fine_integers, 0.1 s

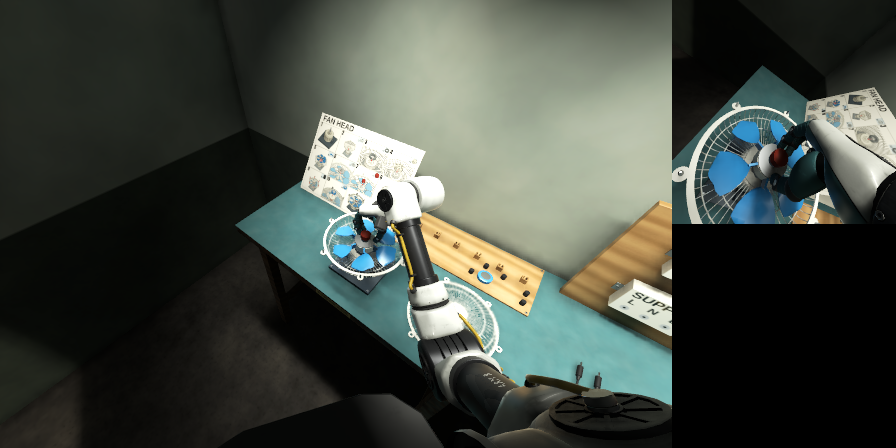R 529 -240 147, 0 0 -100, 87 49 0, 34, tips 15 25 124, 25 74 126, 7 73 126, -10 40 66, -21 39 59. Base. Head -15 46. Camera 71 -22 708, 67 -18 -72, -26 -97 0
52918,-24043,14716,15809,27111,-4,3430,1516,2465,12412,2452,7445,12574,663,7345,12585,-971,4036,6591,-2147,3875,5934,0,0,0,-2621,8019

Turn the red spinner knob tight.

55025,-25616,14609,15878,27070,-90,2932,1552,2462,12399,2337,6900,12514,617,6883,12473,-976,3997,6539,-2126,3876,5940,6,-11,-11,-2608,8020
